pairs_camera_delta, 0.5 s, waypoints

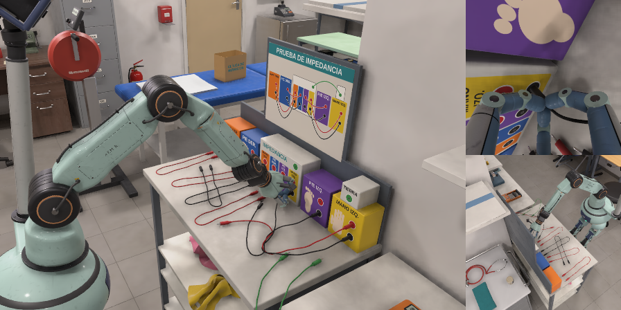R 186 139 1406, 57 40 72, -66 74 11, 2, tips 0 -6 129, 9 6 132, -9 6 132. Camera 1677, 1 -88 -47

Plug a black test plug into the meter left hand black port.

position x=-1 y=+1 z=+0 rotation rx=+0.0 ry=+0.0 rz=-0.1 grip=-2 thumb thumb_x=+0 thumb_y=-1 thumb_z=+1 index index_x=-6 index_y=-3 index_z=-3 middle middle_x=+6 middle_y=-4 middle_z=-3
